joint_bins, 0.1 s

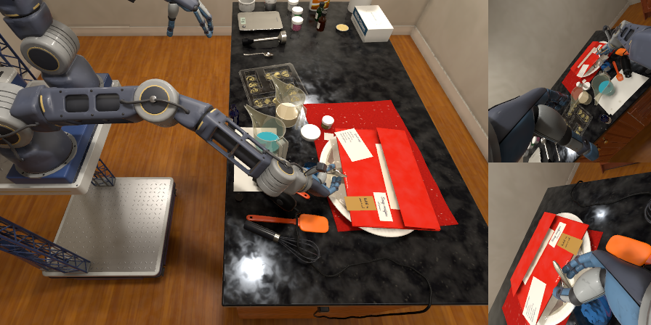R joints -8 85 -57 49 -57 -46 -139, 1013 -187 111, 68 71 -17, 39 -56 -73, 26, tips 13 20 105, 20 59 105, 5 59 105, -8 34 55. L joints -1 -4 7 118 -9 30 14, 622 75 375, 0 0 -100, -100 0 0, 81, tips 13 10 103, 18 -89 104, 3 -89 105, -11 -90 102. Torso joints 667. Camera 757 -575 760, 0 55 -84, 100 -1 0

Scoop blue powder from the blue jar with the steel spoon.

128 128 128 128 128 128 128 83 128 128 128 128 128 128 128 128 128 128 128 128 128 128 128 128 128 128 128 255 128 128 128 128 128 128 128 128 128 128 128 128 128
